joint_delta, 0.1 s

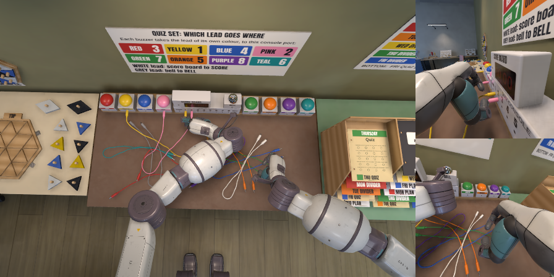R joints 112 62 -106 121 51 -68 106, 662 -243 160, -1 27 -96, 85 -50 -15, 10, tips 24 37 133, 26 80 136, 9 54 92. L joints 86 3 -84 54 6 -112 147, 899 66 79, 52 37 -77, 10 -92 -38, 11, tips 24 -36 133, 26 -81 136, 9 -53 88. Torso joints 492. Base. Camera 550 -9 1236, 22 0 -98, 2 -100 1

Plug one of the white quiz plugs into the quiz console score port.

R500500500500500500500501t500500500m500500500 L522533460575556467530499t500500500i500501500m500499503 B500500500
